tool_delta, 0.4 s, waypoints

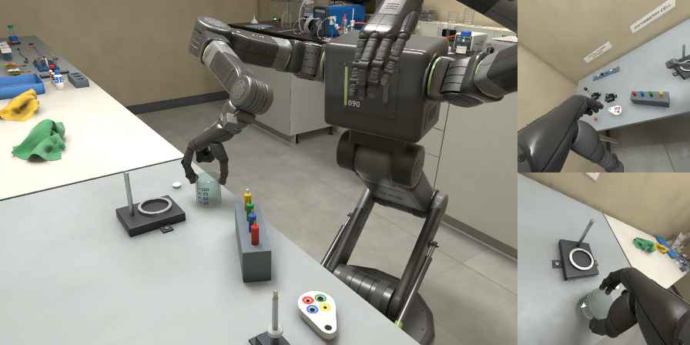R -122 436 907, 0 100 0, -98 0 22, 53, tips 15 10 125, 24 78 126, 6 78 125, -10 40 66, -21 39 60. L 192 176 733, 0 100 0, 62 0 78, 96, tips 15 12 123, 21 -106 124, 4 -106 125, -13 -107 122, -28 -104 102. Base. Camera 504, 0 42 91, 100 1 0

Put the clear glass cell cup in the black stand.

R502503485500500500483t501523496i499489498m500487497r500500495l501500497 L500500500500500500500
